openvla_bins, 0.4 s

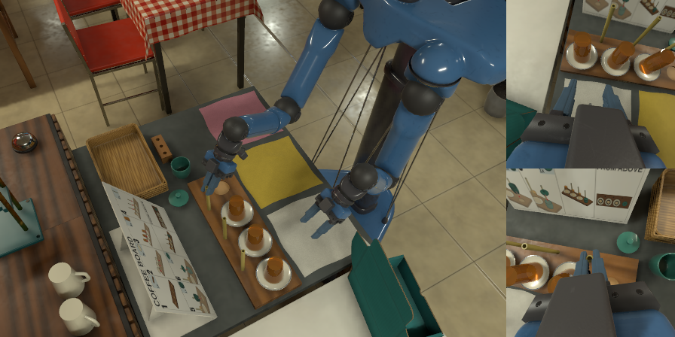R -144 66 1429, -41 83 39, -74 -55 38, 10. L 172 174 1340, -61 68 40, -47 -72 51, 51. Base. Camera 2130, 3 -59 -81

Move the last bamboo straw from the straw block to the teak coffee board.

128 131 133 128 127 128 21 128 128 128 128 128 128 139 128 128 128
